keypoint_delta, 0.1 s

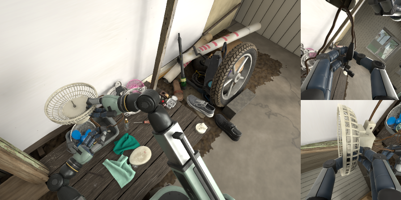R -182 601 363, -88 46 13, 45 89 -7, 0, tips 0 7 138, 12 20 150, -12 17 149. L -142 750 337, 58 -16 80, 60 -58 -55, 3, tips 0 10 143, 12 -14 146, -12 -6 143. Camera 1340, 7 82 56, 100 -8 0

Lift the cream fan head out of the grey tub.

R501499500499499500499499500t500519485i500463481m500466483 L494491499495536510496527504t500479489i500521491m500511495
